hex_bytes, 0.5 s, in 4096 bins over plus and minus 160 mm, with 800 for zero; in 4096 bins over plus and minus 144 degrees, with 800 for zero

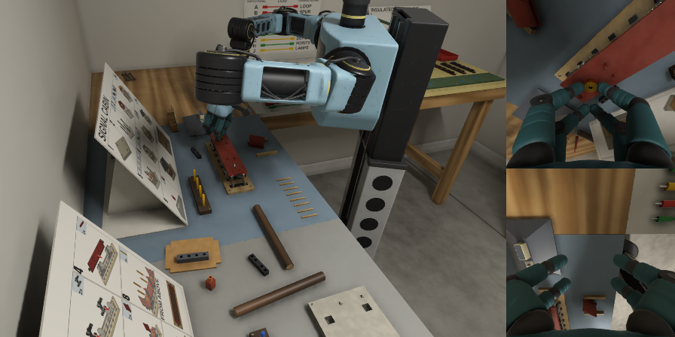R -27 488 1138, 0 100 0, 94 0 34, 57, tips 19 -37 119, 19 36 119, -19 36 119, -19 -36 119. L -94 520 920, -22 97 8, -36 0 -93, 16, tips 19 16 130, 19 -16 130, -19 -8 131, -19 6 132. Base. Camera 588, 3 58 82, 100 -4 0

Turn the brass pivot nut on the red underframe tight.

8008008008008008007E48008008008008008008008008008008008008087E47FC818802862FFF80075E7BD8008E77868008F176780071877A800800800
